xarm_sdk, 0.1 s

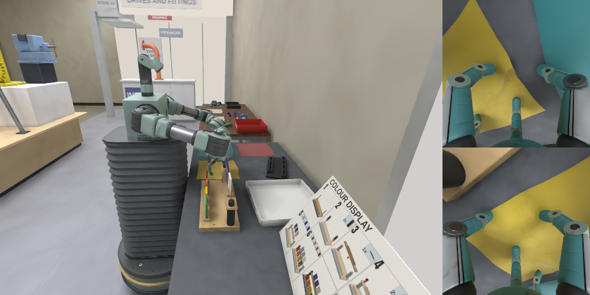R 413 -89 15, 0 0 -100, -46 89 0, 88, tips 0 -52 147, 45 25 146, -45 26 146. L 400 101 14, 0 -1 -100, 4 100 -1, 80, tips 0 48 147, 42 -23 146, -42 -23 146. Base. Camera 314 -1198 617, 8 93 -37, 100 -8 1
right.set_servo_cartesian([413.0, -89.1, 14.8, 179.8, 0.2, -152.4])
right.set_gripper_position(527)
right.move_thumb(0.0, -52.3, 146.7)
right.move_index(45.3, 25.1, 146.1)
right.move_middle(-45.2, 25.8, 146.4)
left.set_servo_cartesian([399.9, 100.8, 14.5, -179.6, 0.1, 177.7])
left.set_gripper_position(476)
left.move_thumb(0.0, 47.9, 146.8)
left.move_index(41.8, -23.0, 146.1)
left.move_middle(-41.7, -23.3, 146.0)
base.move(0.0, 0.0, 0.0)

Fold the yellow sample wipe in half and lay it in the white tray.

right.set_servo_cartesian([412.9, -90.2, 10.8, 179.9, 0.2, -152.4])
right.set_gripper_position(530)
right.move_thumb(0.0, -52.2, 146.5)
right.move_index(45.3, 25.7, 146.7)
right.move_middle(-44.7, 26.1, 146.7)
left.set_servo_cartesian([399.6, 102.0, 9.9, -180.1, 0.0, 177.7])
left.set_gripper_position(481)
left.move_thumb(0.0, 48.6, 146.3)
left.move_index(42.0, -24.6, 146.7)
left.move_middle(-41.7, -24.2, 146.4)
base.move(0.1, 0.0, 0.0)
